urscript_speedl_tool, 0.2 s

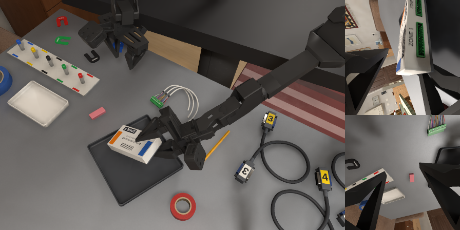R -115 565 522, -11 99 -12, 71 -1 -71, 59. L -45 615 288, -89 40 -21, 45 85 -26, 50. Camera 689, 3 85 53, 100 -4 0

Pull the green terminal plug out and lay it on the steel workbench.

speedl(in_tool([0.000, 0.000, 0.000, 0.00, 0.00, 0.00]), a=5) # right
rq_move(27) # right
speedl(in_tool([0.004, 0.009, 0.002, -0.01, 0.01, 0.02]), a=5) # left
rq_move(2) # left
